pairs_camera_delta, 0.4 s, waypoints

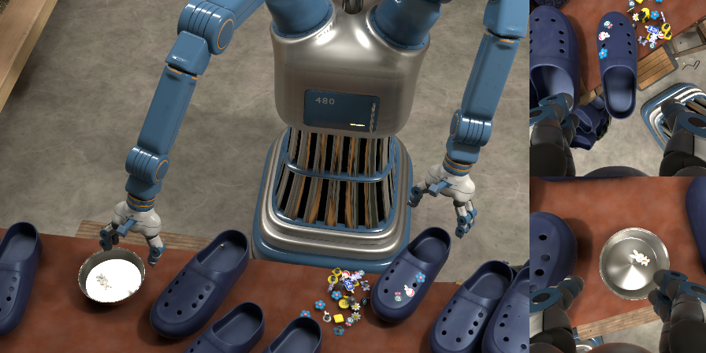R -293 158 1834, -23 85 48, -91 -36 21, 80, tips 0 -52 117, 15 51 118, -15 51 118. L 383 80 1827, -19 83 53, -78 -45 44, 103, tips 0 64 116, 15 -62 118, -16 -62 118. Camera 1613, -1 -65 -76

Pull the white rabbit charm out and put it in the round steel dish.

R: position x=+162 y=-5 z=-5 rotation rx=+6.9 ry=+13.5 rz=+2.2 grip=+34 thumb thumb_x=+0 thumb_y=-19 thumb_z=-1 index index_x=+0 index_y=+20 index_z=-1 middle middle_x=+0 middle_y=+20 middle_z=-1 | L: grip=+1 thumb thumb_x=+0 thumb_y=+0 thumb_z=+0 index index_x=+0 index_y=-1 index_z=+0 middle middle_x=+0 middle_y=+0 middle_z=+0
